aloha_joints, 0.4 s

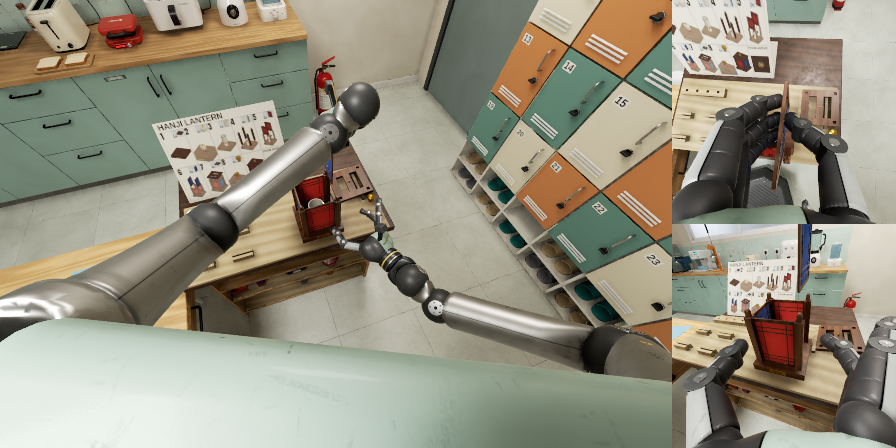R joints 26 40 -84 100 31 -3 129, 523 3 216, 73 67 -14, 68 -74 1, 85, tips 0 -52 145, 23 100 131, 0 50 147, -23 100 131. L joints 47 8 -49 86 5 -105 148, 693 87 366, 52 35 -78, 44 -89 -12, 0, tips 0 8 145, 23 -8 146, 0 -8 147, -23 -8 147. Torso joints 919. Base. Head 6 58. Camera 124 5 850, 52 5 -85, 10 -100 0
[0.828, 0.137, -0.849, 1.504, 0.079, -1.826, 2.586, 0.00, 0.000, 0.008, 0.145, 0.023, -0.008, 0.146, 0.000, -0.008, 0.147, -0.023, -0.008, 0.147, 0.447, 0.691, -1.474, 1.738, 0.547, -0.055, 2.246, 0.67, 0.000, -0.052, 0.145, 0.023, 0.100, 0.131, 0.000, 0.050, 0.147, -0.023, 0.100, 0.131, 0.919, 0.000, 0.000, 0.000, 0.097, 1.016]

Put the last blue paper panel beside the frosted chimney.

[0.812, 0.107, -0.882, 1.468, 0.114, -1.825, 2.634, 0.00, 0.000, -0.013, 0.133, 0.023, 0.002, 0.141, 0.000, 0.005, 0.141, -0.023, 0.004, 0.141, 0.447, 0.691, -1.474, 1.738, 0.546, -0.055, 2.246, 0.68, 0.000, -0.053, 0.145, 0.023, 0.103, 0.129, 0.000, 0.050, 0.147, -0.023, 0.103, 0.129, 0.919, 0.000, 0.000, 0.000, 0.097, 1.016]
